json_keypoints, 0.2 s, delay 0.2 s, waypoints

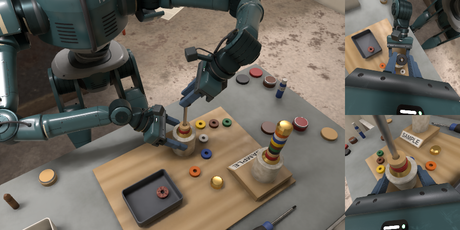R 448 168 70, 34 77 -53, 92 -40 1, 71. L 450 171 240, -31 -48 -82, -84 54 0, 29. Base. Camera 932 -81 784, -60 27 -75, 40 92 0
{"right": {"points": [407.3, 74.8, 133.8, 406.1, 185.9, 69.3, 490.0, 149.6, 70.1]}, "left": {"points": [487.1, 228.2, 338.4, 429.6, 184.3, 239.6, 470.7, 157.6, 239.7]}, "base": [0.0, 0.0, 0.000]}

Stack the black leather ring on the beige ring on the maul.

{"right": {"points": [408.2, 74.0, 133.3, 411.5, 183.6, 69.7, 486.2, 150.8, 69.4]}, "left": {"points": [486.9, 228.3, 329.5, 441.6, 176.4, 230.8, 458.6, 165.4, 230.8]}, "base": [0.1, -0.4, 0.000]}
